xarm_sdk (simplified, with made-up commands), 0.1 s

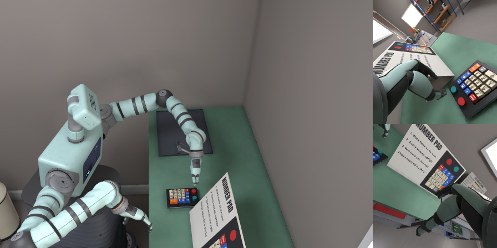R 420 -283 224, 0 0 -100, 100 0 0, 81, tips 13 -10 103, 18 89 104, 3 90 105. L 574 52 132, 2 -6 -100, -29 95 -6, 19, tips 14 -17 104, 13 -61 106, 5 -37 60. Camera 723 -985 1331, -14 76 -63, 98 21 3
right.set_servo_cartesian([419.9, -282.6, 223.7, -179.9, 0.0, 90.0])
right.set_gripper_position(850)
right.move_thumb(12.6, -10.4, 103.3)
right.move_index(17.8, 89.0, 104.3)
right.move_middle(3.4, 89.6, 105.3)
left.set_servo_cartesian([574.1, 52.4, 132.0, -176.6, 0.1, -162.9])
left.set_gripper_position(202)
left.move_thumb(13.6, -17.1, 104.2)
left.move_index(12.9, -61.1, 105.5)
left.move_middle(5.3, -36.5, 59.8)

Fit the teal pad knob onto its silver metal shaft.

right.set_servo_cartesian([419.9, -282.7, 223.7, -179.8, 0.0, 89.9])
right.move_thumb(12.6, -10.3, 103.3)
left.set_servo_cartesian([572.0, 55.6, 137.1, -176.6, -0.1, -163.0])
left.set_gripper_position(199)
left.move_thumb(13.6, -16.5, 104.2)
left.move_index(12.8, -61.6, 105.5)
left.move_middle(4.7, -36.5, 61.7)
